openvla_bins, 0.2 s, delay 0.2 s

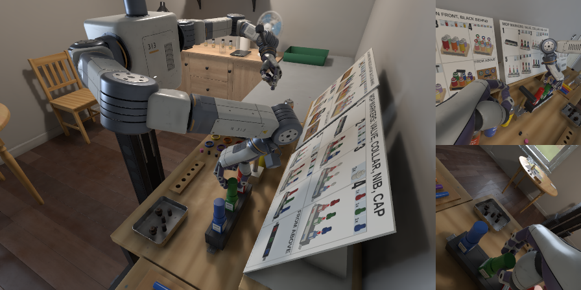R 41 107 614, 1 80 60, -98 -11 15, 24, tips 15 26 124, 24 64 125, 6 66 125, -10 40 66, -21 39 60. L 161 -228 835, -56 83 -3, -68 -43 59, 0, tips 33 -78 95, 28 -110 121, 5 -40 64, -9 -38 59, -22 -37 55. Base. Camera 601, -1 -80 -60

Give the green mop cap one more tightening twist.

128 129 128 128 189 173 15 129 136 125 128 124 127 128 124 127 128 128 126 129 128 126 128 128 128 128 128 128 0 128 128 128 128 128 128 128 128 128 128 128 128 128 128 128 128 128 128
